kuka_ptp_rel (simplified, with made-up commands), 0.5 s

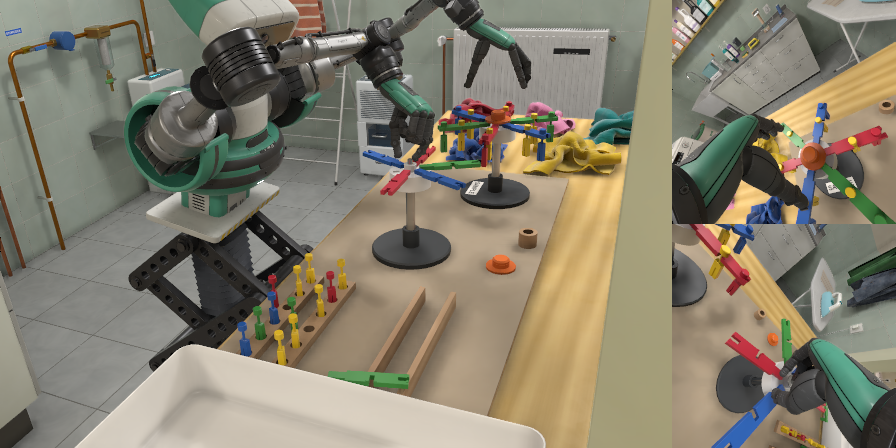R joints 138 20 -102 106 90 -93 79, 460 -18 201, -9 -26 -96, 100 -5 -8, 10, tips 15 28 125, 15 63 124, 7 43 74, -10 40 66, -21 39 59. L joints 117 59 -76 100 75 -92 48, 561 274 267, 0 -1 -100, -98 -18 0, 96, tips 15 12 123, 21 -106 124, 4 -106 125, -13 -107 122, -28 -104 102. Torso joints 193. Base. Camera 852 -1134 640, -40 80 -44, 91 42 -7

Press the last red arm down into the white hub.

R: PTP_REL {A1 0.61, A2 0.13, A3 0.79, A4 -0.18, A5 0.73, A6 -0.80, A7 -0.40}
R: GRIP(13.8)
R: SET_index({index_x -0.8, index_y 4.7, index_z 1.1})
L: PTP_REL {A1 0.07, A2 0.00, A3 0.03, A4 0.07, A5 0.02, A6 -0.09, A7 0.05}
